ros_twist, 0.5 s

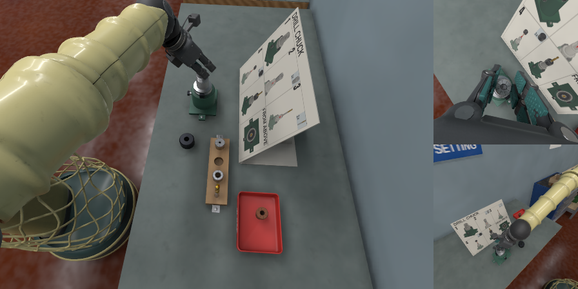R 770 160 175, 46 24 -86, 47 -88 0, 31. Camera 729 -357 668, 8 44 -89, 99 -15 1

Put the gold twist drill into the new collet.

twist: {linear: {x: 0.000, y: 0.000, z: 0.001}, angular: {x: 0.00, y: 0.00, z: 0.00}}
gripper: {position: 0.050}
